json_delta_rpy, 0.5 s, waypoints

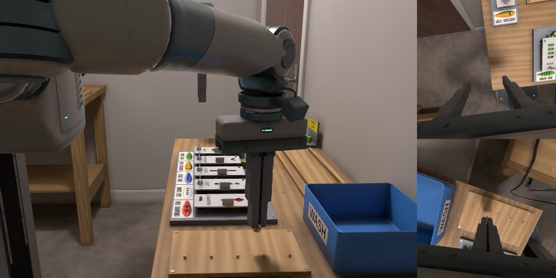R 525 -377 61, 0 0 -100, -98 -18 0, 2. L 449 323 135, 0 0 -100, 2 -100 0, 80. Base. Camera 427 -909 350, 4 96 -28, 100 -4 0

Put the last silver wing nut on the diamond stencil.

{"right": {"position": {"x": -64.1, "y": 107.2, "z": 9.3}, "rotation": {"roll": 0.1, "pitch": 0.3, "yaw": -0.1}, "grip": 0.00}, "left": {"position": {"x": 0.1, "y": 0.3, "z": -0.1}, "rotation": {"roll": 0.0, "pitch": -0.1, "yaw": -0.6}}, "base": {"forward": 0.2, "left": -0.7, "turn_left": 0.0}}
